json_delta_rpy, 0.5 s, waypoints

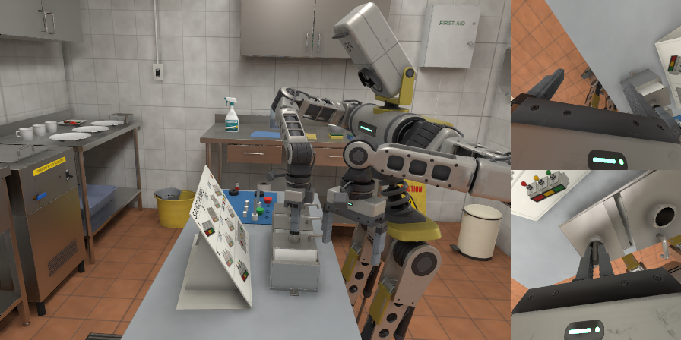R 358 129 168, 0 0 -100, -45 -89 0, 11. L 310 380 233, 1 0 -100, 55 -84 0, 110. Base. Camera 629 1033 607, -16 -94 -29, -99 16 2

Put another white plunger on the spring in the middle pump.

{"right": {"position": {"x": 0.0, "y": 0.1, "z": -0.1}, "rotation": {"roll": -0.2, "pitch": -0.5, "yaw": 0.0}, "grip": 0.25}, "left": {"position": {"x": -0.4, "y": 0.1, "z": -0.4}, "rotation": {"roll": 0.0, "pitch": 0.3, "yaw": -0.6}}, "base": {"forward": 0.8, "left": 0.0, "turn_left": 0.0}}
